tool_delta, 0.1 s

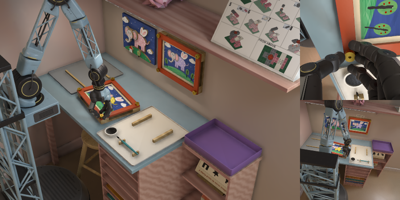R -275 1414 1855, 0 100 0, 93 0 38, 20, tips 0 -23 175, 30 5 176, 0 21 177, -30 5 176. Base. Camera 1482, 0 58 82, 100 0 0

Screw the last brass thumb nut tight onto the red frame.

R500501500500500537483t500526488i500490496m500484495r500491496 B500500500
